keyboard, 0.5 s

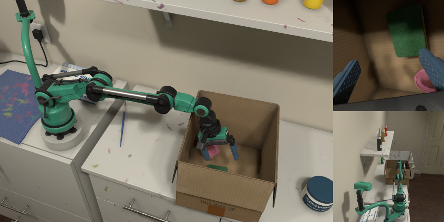R 159 735 545, 35 92 -19, -88 39 26, 76. Camera 867, 0 71 70, 100 0 0

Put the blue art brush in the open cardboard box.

> a17 r105 w47 k8 q2 l3
